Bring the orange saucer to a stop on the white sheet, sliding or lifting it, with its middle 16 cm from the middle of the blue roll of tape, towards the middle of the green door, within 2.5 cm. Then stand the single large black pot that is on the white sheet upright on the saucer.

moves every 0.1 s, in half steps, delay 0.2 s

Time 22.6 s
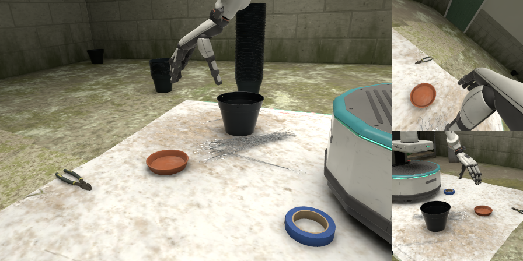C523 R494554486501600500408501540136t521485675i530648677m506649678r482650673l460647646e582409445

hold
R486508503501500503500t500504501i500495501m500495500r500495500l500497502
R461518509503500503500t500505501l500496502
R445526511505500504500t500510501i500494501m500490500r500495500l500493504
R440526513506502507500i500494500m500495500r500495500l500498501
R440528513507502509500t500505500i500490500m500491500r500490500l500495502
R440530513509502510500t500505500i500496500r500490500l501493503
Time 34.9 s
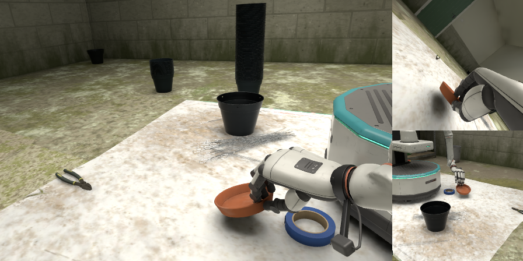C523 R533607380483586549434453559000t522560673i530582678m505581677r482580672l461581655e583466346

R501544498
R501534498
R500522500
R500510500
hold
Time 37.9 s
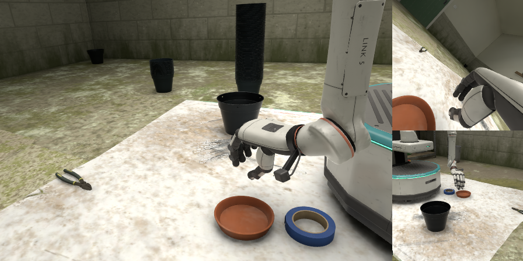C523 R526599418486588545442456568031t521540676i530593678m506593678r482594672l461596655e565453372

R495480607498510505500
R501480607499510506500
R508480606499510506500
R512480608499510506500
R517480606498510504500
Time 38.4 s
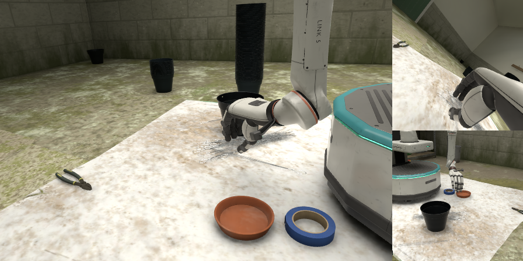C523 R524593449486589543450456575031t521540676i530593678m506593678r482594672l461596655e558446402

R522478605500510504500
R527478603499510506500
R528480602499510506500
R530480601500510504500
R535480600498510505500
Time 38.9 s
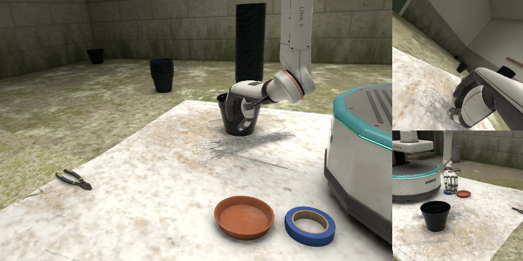C523 R529587477486590542459456580031t521540676i530593678m506593678r482594672l461596655e561440427

R536480597498510505500
R537480590500510504500
R536482583500510504500
R533486569500508504500
R528486560501506503500
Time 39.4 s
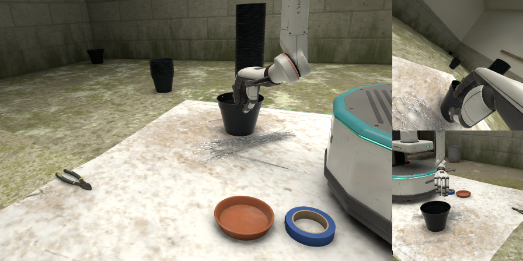C523 R538581503486590541468457584031t521540676i530593678m506593678r482594672l461596655e571434449

R518490543501504503500
R509496519
hold
hold
hold
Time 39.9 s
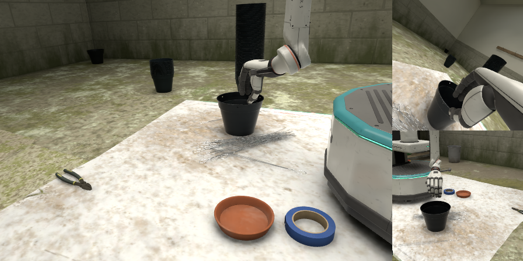C523 R544578514486590541472456585031t521540676i530593678m506593678r482594672l461596655e576433456

hold
hold
R500504500
hold
R500502500
hold
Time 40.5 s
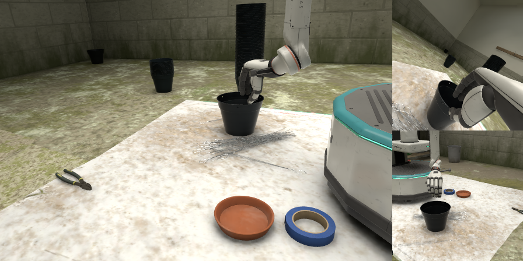C523 R544579514486590542472456585031t521540676i530593678m506593678r482594672l461596655e575433456

hold
R498516505
R495532511
R497538512
R498534510t500502500i500497500m500498500r500498501l499497500
R496536509i500498500m500499500r500497501
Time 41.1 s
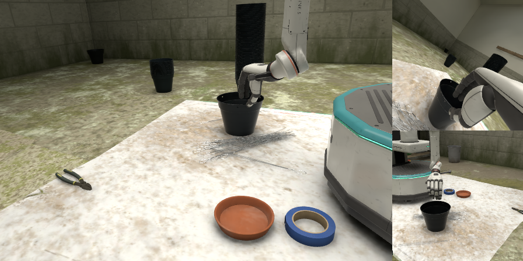C523 R543584516486590542472456585031t521540676i530593678m506593678r482594672l461596655e575438457

R496536509t500506499i500496499m500499500r500494500l500494500
R499532508t500503500i500495500m500496500r500496500
R499524506t500506500i500495500m500493500r500494500l500494500
R498516504t500507501i500496500m500490500r500495500l500494500
R499510502t500503500i500495500m500495500r500494500
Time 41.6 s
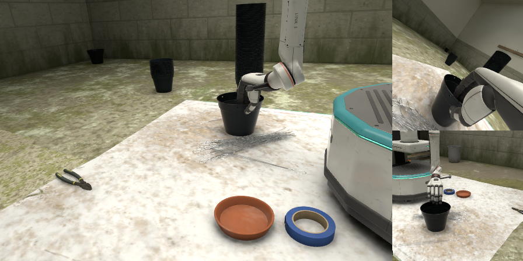C523 R542592518486590542472456585021t522545676i530587678m506588678r482588673l461590656e574447459

Rt500503500i500496500m500496500
Rt500502500i500498500m500499500
Rt500506499i500498499r500496500l500496500
Rt500503500i500495500m500496500r500495500l500494500
R500502500t500504500m500495500r500494500l500494499
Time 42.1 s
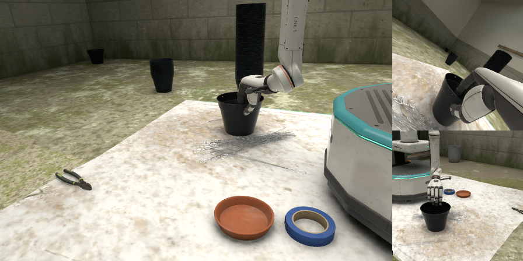C523 R542593519486590542472456585009t522552676i530582678m506582678r482581673l461584656e574448459

Ri500496500m500495500r500495500l500495499
Rt500501500i500499500m500495500
Rt500503499i500497499m500500499r500497500l500501500
Rt500509497i500494498m500500499l501500500
Rt501514495i499491496m500499498
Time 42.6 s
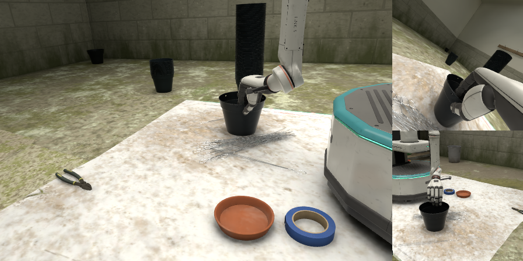C523 R542593519486590542472456585001t522554677i530578678m506575678r482574673l461578655e574448459

R500498500l500499500
R500482500i499491497m500498499r500499500
R501464498
R499450493
R497444486
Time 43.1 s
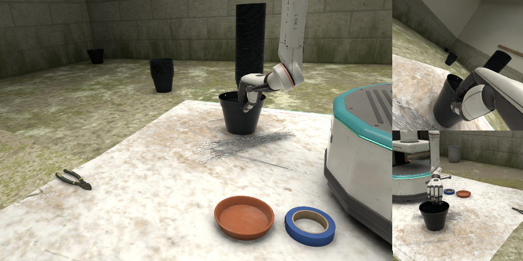C523 R542591519486590542472456585000t522557676i530578678m506574676r482572673l461579655e574446459

R496448479
R496462474
R496482483
hold
hold
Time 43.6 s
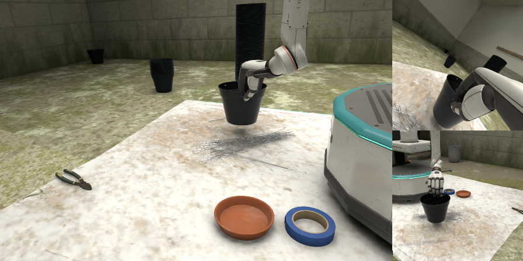C523 R541578514486590542472456585000t522557676i530577678m506574676r482572673l461579655e575432454

hold
R490500478
R479500454500496500500
R469500432502492501500
R463502419502492501500
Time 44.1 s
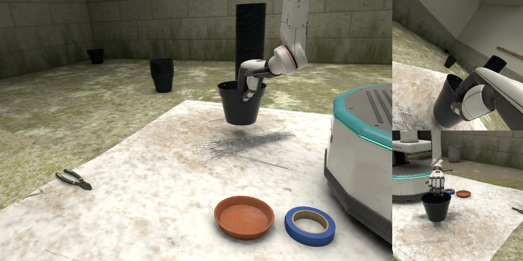C523 R539578509485590541471456585000t522557676i530577678m506574676r482572673l461579655e573432451

R459504408503492499500
R460504402503490499500
R463502399502488501500
R465502400500488500500
R469502401500490500500
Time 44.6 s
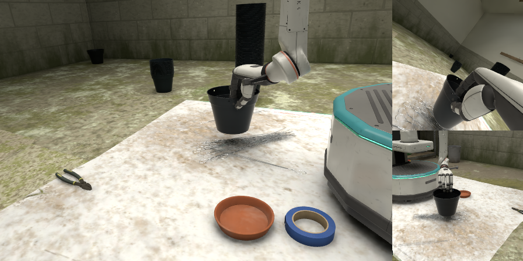C523 R529578484481589542464454581000t522557676i530577678m506574676r482572673l461579655e564433431

R473502397500490500500t500511497l500498499
R478502395500490500500
R482502396502490501500
R485502395502490501500
R490502398499490502500
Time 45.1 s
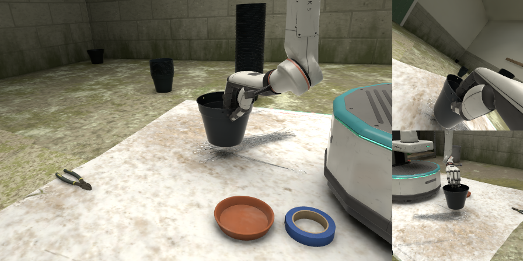C523 R522578456477588542457453577000t522556676i530577678m506574676r482572673l461578655e560434407

R497502396499490502500
R503502392500490500500
R511502396500490500500
R518502394500490500500
R522504399500490500500
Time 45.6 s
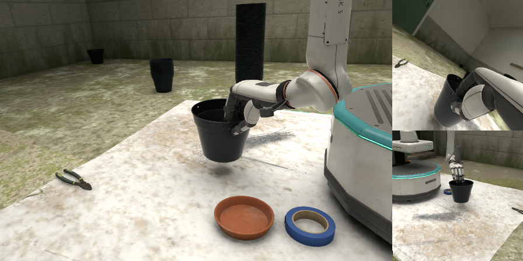C523 R521578430473587541452451573000t522556676i530577678m506574676r482572673l461578655e563435387

R525504397500492500500
R527502398499492497500
R525502397499492497500
R523502401500492500500
R522506405500492500500
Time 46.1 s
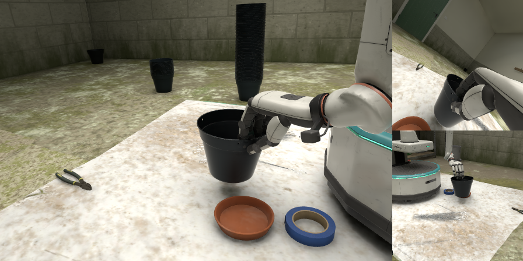C523 R528578400469587539446450568000t522556676i530577678m506574676r482572673l461578655e575436359

R517510411
R508512421498496499500
R503514434
R499516447t499512496i500490497m500499501l500500501
R496516459
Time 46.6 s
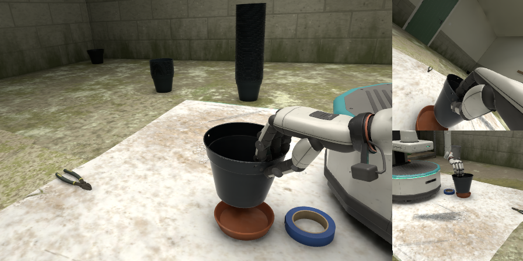C523 R532580377467586539443449565000t522556676i530577678m506574676r482572673l461578655e586439345

R496512470
R499508482r500499499l500497499
R501502494500498500500
hold
hold
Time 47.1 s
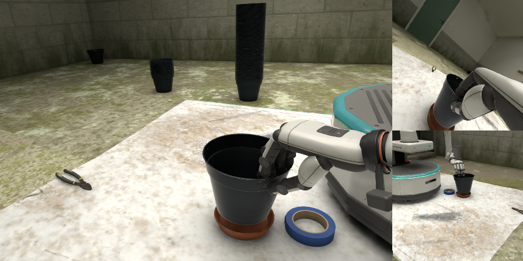C523 R532583370467586538443450565000t522556676i530577679m506573677r482571673l461578655e588443342

R501512503497500501500
R503522503
R503524503
R503522499
R504518495
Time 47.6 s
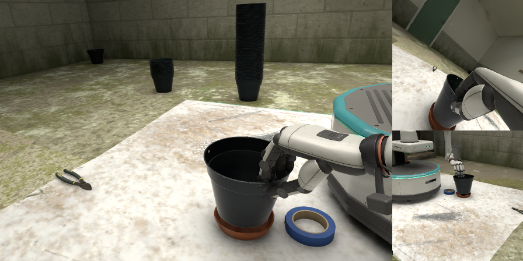C523 R532586370467587537443450565000t522556676i530577679m506573677r482571672l461578655e588445342

R504514495
R500508500498500499500
R496502505495500496500
R490498513491500492500
R487494516489500491500
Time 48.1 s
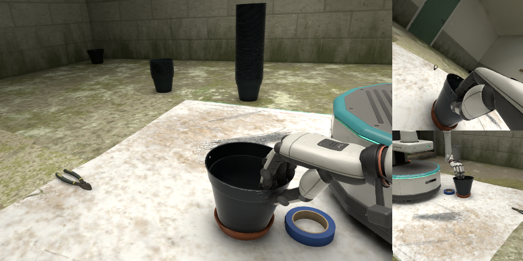C523 R532589370468588536442452566000t522556676i530577679m506573677r482571672l461578655e587447342

R491496511
R496498505
R499502502500500500500
hold
Rt500509497i499493497l500499500
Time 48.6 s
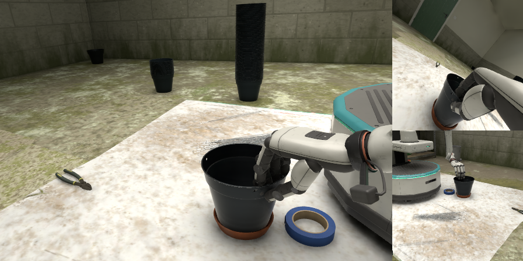C523 R531588372472591532440458568000t522556676i530577679m506573677r482571672l461577655e585442345

Rt500503499i500498499l500499500
Rt500499500i500501500m500501500r500501500l500501500
Rt500499500i500501500m500502500r500502500l500502500
Rt500498500i500502500m500503500r500503500l500503500
Rt500498500i500503500m500503500r500503500l499503500
Rt499494500i500507500m500507500r500507500l499507500
Rt499492500i500509500m500511501r500510500l500509500
Rt499494500i500506500r500511500l500509500
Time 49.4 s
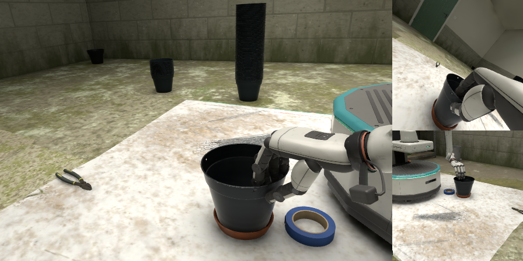C523 R530588372472591532440458568006t522552676i530581678m506577677r482576672l461582655e585443345

Rr500509500
hold
Rm500501500
R502498501t500498500i500502499m500503500r500502501l500502500
R503486499t500494500i500506499m500507500r500506500l500506500
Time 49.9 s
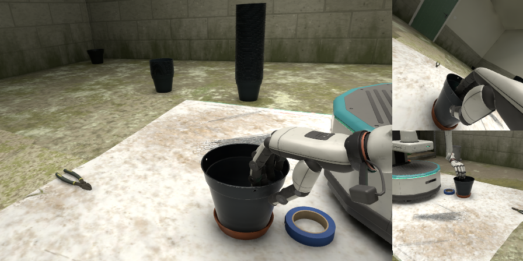C523 R530588372472591532440458568020t521546676i530587678m506587678r482588672l461591655e585443345

R505470493t500497500i500502500m500502500r500502500l500502500
R508452491t500495500i500505500m500504500r500504500l500504500
R515438487m500503500r500503500l500503500
R521430476t500493500i499507500m500507500r500507500l500507500
R527426468t500498500i499502500m500502500r500502500l500502500
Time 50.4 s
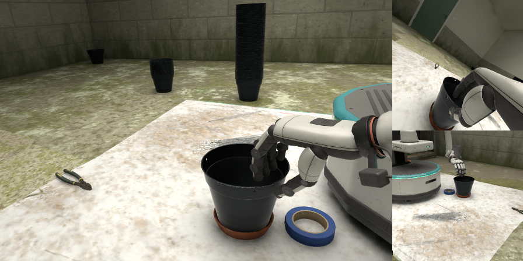C523 R532578370472591531440458568031t521540676i530593678m506593678r482593673l461596655e588433346

R530432467t500493500i500506500m500506500r500506500l500506500
R530438467t500497500i500502500m500502500r500502500l500502500
R525448472t500492500i500508500m500508500r500508500l500508500
R521458476
R512478488
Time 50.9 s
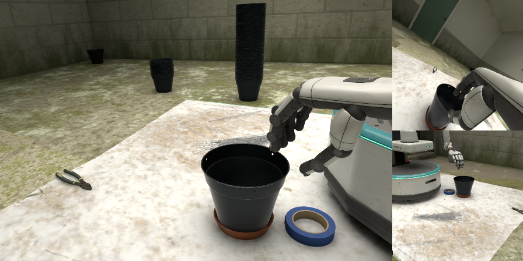C523 R540560361471591531440457568046t521533676i530600678m506600678r482600673l461603655e599417345

R504492495
hold
hold
hold
hold
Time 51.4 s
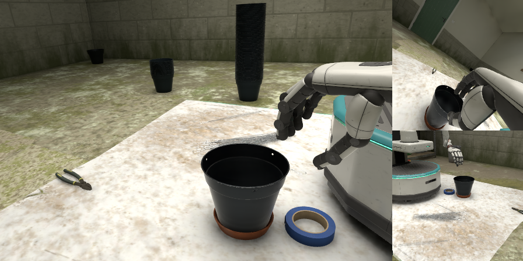C523 R541557360472591532440457568054t521529676i530604678m506604678r482605673l461608655e601414345

hold
hold
hold
hold
hold
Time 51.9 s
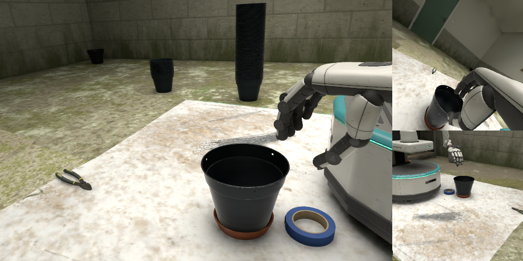C523 R541557360472591532440458568054t521529676i530604678m506604678r482605673l461608655e601414345

done
